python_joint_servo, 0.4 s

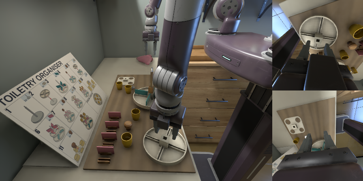R joints 20 41 -8 126 0 21 -110, 389 -307 209, 0 0 -100, -100 0 0, 42. L joints 10 38 37 100 40 13 15, 355 205 84, -8 -16 -98, 90 -43 0, 50. Torso joints 868. Base. Camera 437 529 449, 5 -85 -52, -100 -4 -2
right.servo_j([0.347, 0.715, -0.132, 2.200, 0.005, 0.359, -1.924])
right.gripper.move(0.042)
left.servo_j([0.167, 0.664, 0.653, 1.750, 0.698, 0.231, 0.268])
left.gripper.move(0.050)
torso.move(0.868)
base.move(0.000, 0.000, 0.000)

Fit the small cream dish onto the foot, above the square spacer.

right.servo_j([0.346, 0.715, -0.132, 2.199, 0.005, 0.360, -1.923])
left.servo_j([0.163, 0.681, 0.663, 1.729, 0.708, 0.224, 0.263])
